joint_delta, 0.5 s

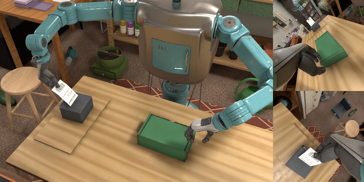R joints 106 66 -90 80 -85 90 -80, 545 -414 880, -4 66 -75, 6 -74 -67, 0, tips 16 41 123, 21 50 125, 5 51 124. L joints 78 53 -58 85 104 -77 -55, 555 260 848, 0 0 -100, -16 99 0, 28, tips 15 -25 124, 21 -68 125, 4 -69 125. Torso joints 185. Base. Camera 1248 335 1728, -66 -32 -68, -42 91 -2

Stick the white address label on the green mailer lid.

R534489532635513540786500t503524489i498485493m500493496 L500500500500500500500499t500500500i500500500m500500500 B500500500
